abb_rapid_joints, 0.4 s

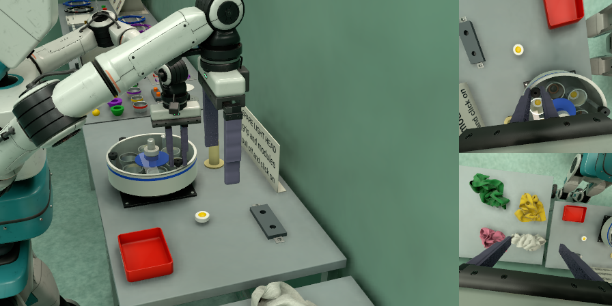R joints 145 44 -126 58 -61 115 -172, 462 -423 404, 0 0 -100, 0 100 0, 128. L joints 110 24 -109 93 -72 79 -29, 473 92 121, 0 0 -100, -100 5 0, 24. Torso joints 366. Camera 247 -1251 866, 24 85 -47, 96 -27 0
T_ROB_R: MoveAbsJ [145.1,43.7,-125.7,57.8,-61.4,114.9,-171.8], vmax, fine, tool0;
T_ROB_R: g_MoveTo 128.0;
T_ROB_L: MoveAbsJ [109.7,24.0,-109.3,92.9,-72.4,78.6,-28.8], vmax, fine, tool0;
T_ROB_L: g_MoveTo 24.2;
Set_torso [366.1];

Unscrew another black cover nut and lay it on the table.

T_ROB_R: MoveAbsJ [145.1,43.6,-125.7,57.6,-61.3,115.0,-171.8], vmax, fine, tool0;
T_ROB_L: MoveAbsJ [113.6,22.7,-114.6,92.8,-68.4,75.1,21.2], vmax, fine, tool0;
T_ROB_L: g_MoveTo 14.3;
Set_torso [365.3];
